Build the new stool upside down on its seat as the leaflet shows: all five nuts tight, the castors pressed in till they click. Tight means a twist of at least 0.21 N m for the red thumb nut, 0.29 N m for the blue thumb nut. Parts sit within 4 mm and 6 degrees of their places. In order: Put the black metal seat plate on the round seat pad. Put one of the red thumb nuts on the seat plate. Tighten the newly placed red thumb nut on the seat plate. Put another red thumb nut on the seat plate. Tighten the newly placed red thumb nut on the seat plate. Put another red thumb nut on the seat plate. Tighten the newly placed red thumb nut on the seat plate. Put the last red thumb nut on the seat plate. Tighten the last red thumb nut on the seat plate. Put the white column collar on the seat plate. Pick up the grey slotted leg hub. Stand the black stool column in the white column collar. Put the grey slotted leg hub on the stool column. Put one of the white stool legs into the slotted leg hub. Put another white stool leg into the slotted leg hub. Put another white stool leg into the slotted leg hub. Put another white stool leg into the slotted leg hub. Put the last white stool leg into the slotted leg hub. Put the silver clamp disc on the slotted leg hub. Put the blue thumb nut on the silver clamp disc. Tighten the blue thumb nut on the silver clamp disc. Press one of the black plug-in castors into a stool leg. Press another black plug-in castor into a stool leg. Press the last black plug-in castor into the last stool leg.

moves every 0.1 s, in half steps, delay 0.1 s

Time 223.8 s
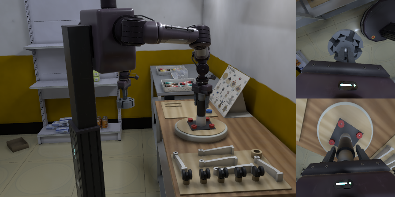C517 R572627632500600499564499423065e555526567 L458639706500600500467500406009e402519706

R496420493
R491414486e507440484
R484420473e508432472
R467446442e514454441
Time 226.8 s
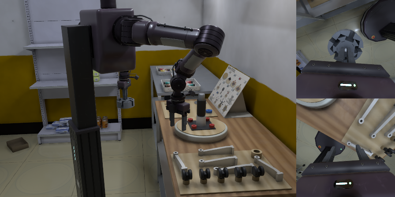C517 R532632565501600500564500423065e553524504 L458639706500600500467500406009e402520706

L575464459500492500500
L592458447500492500500
L602454443500490500500
L604452440500490500500
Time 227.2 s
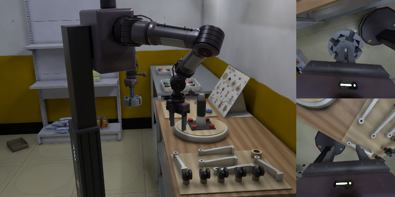C517 R532632565501600500564500423065e553524504 L473632698500600500472500404009e413521710

L604452440501490499500
L604452440501488499500e616496505
L603452442500488500500
L603452442500490500500
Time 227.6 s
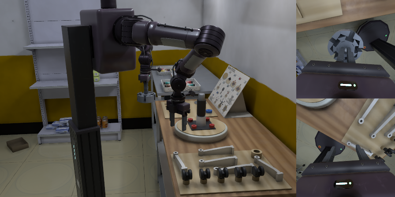C517 R532632565501600500564500423065e553524504 L497623685500600501480500402009e436523713

L604452440499490499500e614488476
L603452439499490499500e619462466
Re497508494 L603452442500490497500e616444452
L602452443501490499500e610436440
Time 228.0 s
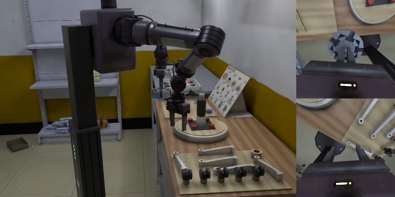C517 R532632565501600500564500423065e553524504 L520613672499600500488500401009e462518709

L602452443500488500500e602448432
L602450443499488499500e592454422
L596454446500490497500e580464419
L588456452501492499500e568482423
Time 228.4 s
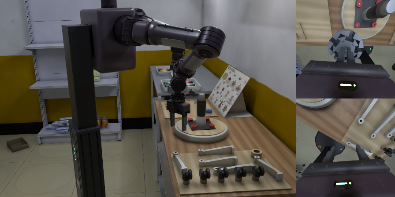C517 R533632565500600500564500423065e552525503 L544603660499600499497499400009e484506694

L566466462500494497500e552494436
L544478476500496497500e535494450
L521486490e518498473
hold
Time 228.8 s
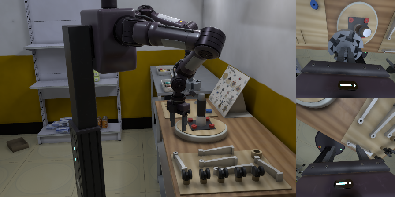C517 R533632564500600500564500423065e552525503 L560596651500600500502500400009e495502681

hold
hold
hold
hold
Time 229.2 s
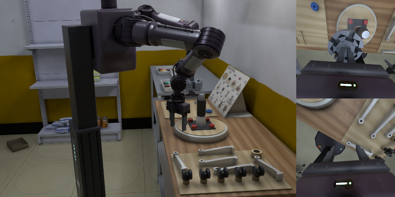C517 R532632565500600500564500423065e552525503 L560595651500600500502500400009e496502680

L496498501499498501500
R497498500 L494498503
L494498503500500500500
R497498500500498500500
